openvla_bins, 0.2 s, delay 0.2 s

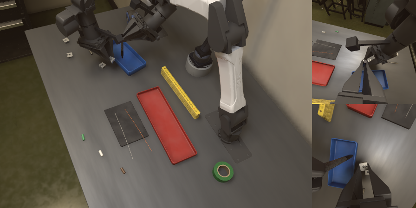R -164 -165 1039, 16 65 74, -49 70 -52, 19. L -111 -219 962, -72 63 27, -49 -75 45, 7. Camera 858, 10 -55 -83

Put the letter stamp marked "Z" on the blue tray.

129 128 128 128 128 128 32 128 128 128 128 128 128 0
